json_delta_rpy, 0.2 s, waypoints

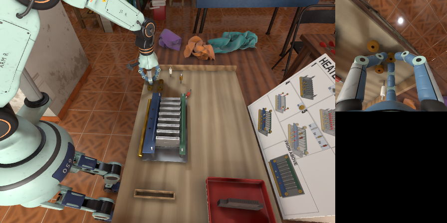R 353 386 37, 0 0 -100, -17 99 0, 19, tips 0 -18 146, 16 9 146, -14 8 146. Base. Camera 488 -250 566, -6 63 -77, 100 5 -3

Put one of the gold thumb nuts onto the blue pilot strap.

{"arm": {"position": {"x": 0.0, "y": 0.0, "z": 14.0}, "grip": 0.03, "thumb": {"thumb_x": 0.0, "thumb_y": 7.4, "thumb_z": -3.3}, "index": {"index_x": -9.0, "index_y": -5.1, "index_z": -4.0}, "middle": {"middle_x": 10.7, "middle_y": -6.4, "middle_z": -5.5}}, "base": {"forward": 0.0, "left": 0.1, "turn_left": 0.0}}
